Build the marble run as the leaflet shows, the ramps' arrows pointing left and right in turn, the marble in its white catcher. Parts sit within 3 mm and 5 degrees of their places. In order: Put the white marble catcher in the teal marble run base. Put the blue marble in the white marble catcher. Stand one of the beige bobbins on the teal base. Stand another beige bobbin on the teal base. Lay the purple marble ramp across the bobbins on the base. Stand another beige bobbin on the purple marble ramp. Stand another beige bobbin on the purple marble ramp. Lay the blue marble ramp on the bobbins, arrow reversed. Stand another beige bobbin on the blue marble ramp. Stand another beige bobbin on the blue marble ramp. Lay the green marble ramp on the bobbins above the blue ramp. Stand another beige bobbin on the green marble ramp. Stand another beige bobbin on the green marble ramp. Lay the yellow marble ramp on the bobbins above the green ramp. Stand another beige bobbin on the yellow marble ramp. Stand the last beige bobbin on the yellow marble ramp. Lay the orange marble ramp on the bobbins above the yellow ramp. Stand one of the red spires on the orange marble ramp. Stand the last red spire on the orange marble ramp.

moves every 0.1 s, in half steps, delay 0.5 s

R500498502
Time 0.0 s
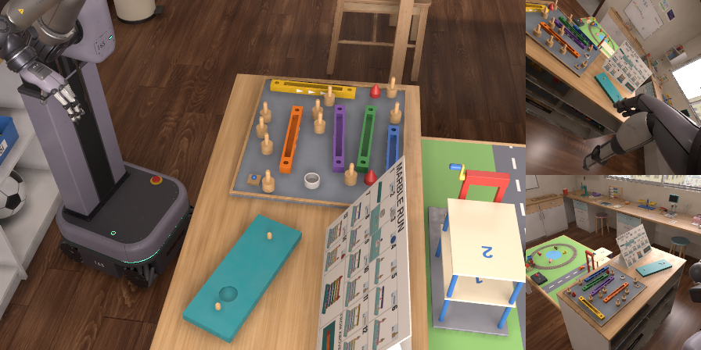C545 R381707509500600500591500458081t513490603i518589604m503590605r489590602e386665584

hold
Ri501500500r500491501
Rm501500500r500464495
Ri502500500m502500500r502447473
Rr502457456
Rr502481464
Rr501496482
Rr500499494
Rr500500495
R502500502
R505506497498500498500
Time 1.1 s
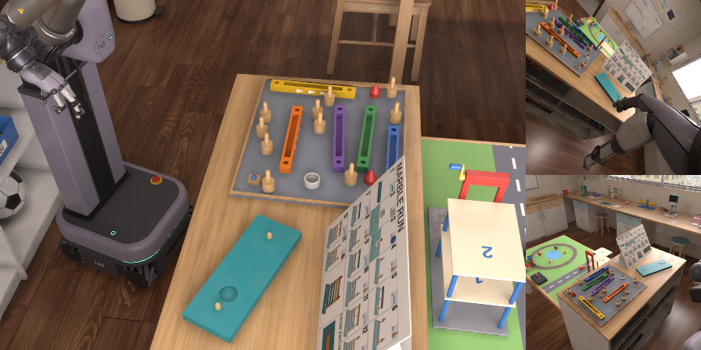C545 R381707509500600500591500458081t513490603i520589604m505590605r491534569e386665584

R510518489499498496500e495498493
R517532480497498493500e490496486
R525546472495498491500e487496482
R534560467494500487500e483496477
R544572465492500485500e480496471
